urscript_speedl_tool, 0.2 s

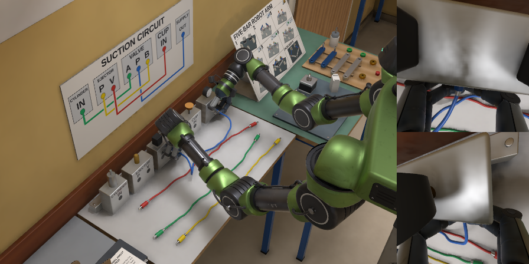R 68 1344 1484, -29 94 -21, 59 34 73, 6, tips 0 -12 127, 12 12 130, -12 11 130. L -76 1350 1274, -10 99 6, 53 0 85, 0, tips 0 6 126, 12 -12 131, -12 -3 128. Base. Camera 1384, 0 70 72, 100 0 0

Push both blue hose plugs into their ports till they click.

speedl(in_tool([-0.013, 0.004, 0.000, 0.00, 0.00, 0.00]), a=5) # right
rq_move(255) # right
set_thumb([0.000, 0.000, 0.000]) # right
set_index([0.000, 0.000, 0.000]) # right
set_middle([0.000, 0.000, 0.000]) # right
speedl(in_tool([-0.015, -0.003, 0.002, 0.00, 0.00, 0.00]), a=5) # left
rq_move(255) # left
set_thumb([0.000, 0.000, 0.000]) # left
set_index([0.000, 0.000, 0.000]) # left
set_middle([0.000, 0.000, 0.000]) # left
set_base([0.004, 0.000, 0.00])
